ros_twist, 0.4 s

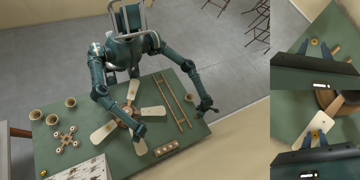R 609 -129 110, 0 0 -100, -76 65 0, 25. L 660 430 61, 29 18 -94, 52 -85 0, 43. Base. Camera 653 -261 1024, -36 25 -90, 37 92 11

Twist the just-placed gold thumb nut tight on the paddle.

right_twist: {linear: {x: 0.000, y: 0.000, z: 0.000}, angular: {x: 0.00, y: -0.02, z: -0.02}}
right_gripper: {position: 0.037}
left_twist: {linear: {x: 0.000, y: 0.000, z: 0.000}, angular: {x: 0.00, y: 0.00, z: 0.00}}
left_gripper: {position: 0.043}
cmd_vel: {linear: {x: 0.000, y: 0.000}, angular: {z: 0.000}}
